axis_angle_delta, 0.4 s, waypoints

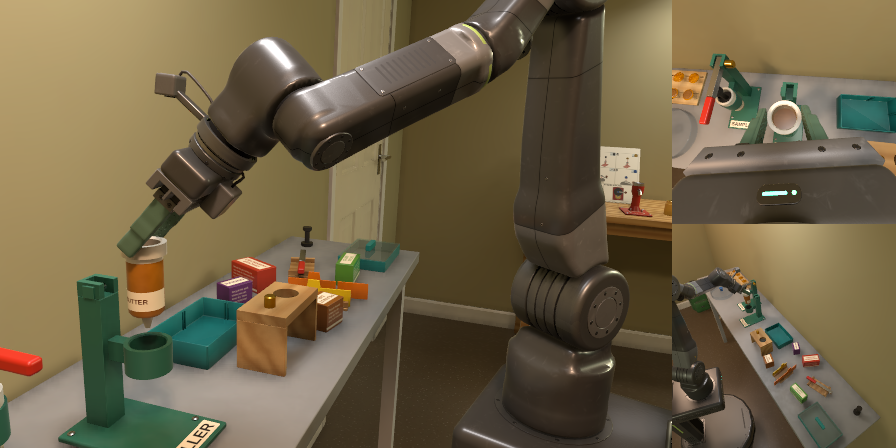R 438 425 251, 60 29 -75, 43 -90 0, 48. Base. Camera -50 791 410, 53 -82 -23, -83 -55 4

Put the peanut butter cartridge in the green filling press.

position: 0.0 -0.1 -1.1; gripper: 4.2
